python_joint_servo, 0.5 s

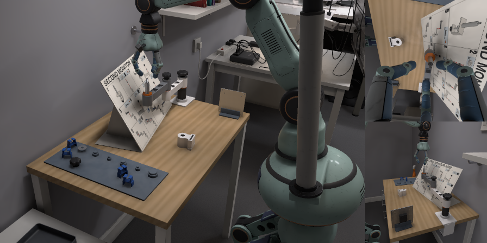R joints 1 20 80 1 72 21, 517 -7 1048, -2 1 -100, 93 -38 -2, 48, tips 0 -32 147, 28 16 147, -28 16 147. Torso joints 225. Base. Camera -130 1076 1529, 37 -80 -48, -90 -44 5
arm.servo_j([0.016, 0.342, 1.388, 0.009, 1.255, 0.371])
arm.gripper.move(0.048)
arm.move_thumb(0.000, -0.032, 0.147)
arm.move_index(0.028, 0.016, 0.147)
arm.move_middle(-0.028, 0.016, 0.147)
torso.move(0.225)
base.move(0.000, 0.000, 0.000)

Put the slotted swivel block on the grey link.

arm.servo_j([0.004, 0.183, 1.806, 0.006, 0.994, 0.589])
arm.gripper.move(0.049)
arm.move_thumb(0.000, -0.033, 0.147)
arm.move_index(0.027, 0.016, 0.147)
arm.move_middle(-0.027, 0.016, 0.147)
